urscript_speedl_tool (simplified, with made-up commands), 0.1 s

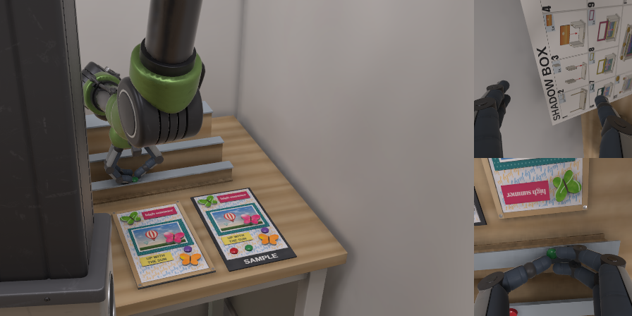R -185 706 1070, 0 100 0, -93 0 -36, 3, tips 0 -11 128, 12 13 131, -12 6 130. L -710 455 1053, -31 71 63, 1 66 -75, 126, tips 0 75 145, 12 -74 147, -12 -74 147. Camera 740, 3 51 86, 100 -5 0

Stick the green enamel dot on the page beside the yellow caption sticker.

right: speedl(in_tool([0.003, -0.003, -0.056, 0.00, 0.00, 0.00]), a=5)
right: rq_move(255)
right: set_thumb([0.000, 0.000, 0.000])
right: set_index([0.000, 0.000, 0.000])
right: set_middle([0.000, 0.000, 0.000])
left: speedl(in_tool([0.001, 0.000, 0.000, 0.00, 0.00, 0.00]), a=5)
left: rq_move(0)
left: set_thumb([0.000, 0.000, 0.000])
left: set_index([0.000, 0.000, 0.000])
left: set_middle([0.000, 0.000, 0.000])
